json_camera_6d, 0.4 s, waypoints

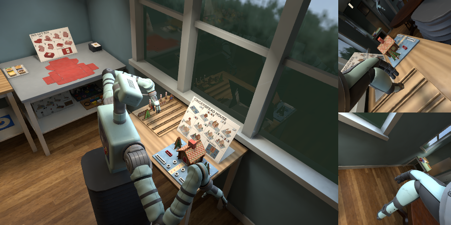R 207 411 1120, -5 77 64, 93 26 -24, 81, tips 13 -10 103, 18 89 104, 3 90 105. L -100 -11 1783, -2 79 61, -64 -48 60, 21, tips 13 -22 105, 17 -56 105, 4 -57 105. Base. Camera 1297, 5 -77 -64
{"right": {"position": [0.207, 0.411, 1.120], "rotation": [0.354, -0.582, 0.732, 0.934, 0.263, -0.243], "gripper": 0.081, "thumb": [0.013, -0.010, 0.103], "index": [0.018, 0.089, 0.104], "middle": [0.003, 0.090, 0.105]}, "left": {"position": [-0.100, -0.011, 1.783], "rotation": [-0.767, 0.384, -0.514, -0.641, -0.478, 0.600], "gripper": 0.021, "thumb": [0.013, -0.022, 0.105], "index": [0.017, -0.056, 0.105], "middle": [0.004, -0.057, 0.105]}, "base": [0.000, 0.000, 0.000]}

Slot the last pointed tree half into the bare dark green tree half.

{"right": {"position": [0.208, 0.411, 1.120], "rotation": [0.354, -0.582, 0.732, 0.934, 0.263, -0.243], "gripper": 0.081, "thumb": [0.013, -0.010, 0.103], "index": [0.018, 0.089, 0.104], "middle": [0.003, 0.090, 0.105]}, "left": {"position": [-0.167, -0.050, 1.858], "rotation": [-0.755, 0.385, -0.530, -0.653, -0.504, 0.565], "gripper": 0.022, "thumb": [0.013, -0.022, 0.104], "index": [0.018, -0.057, 0.106], "middle": [0.004, -0.058, 0.105]}, "base": [0.000, 0.000, 0.000]}
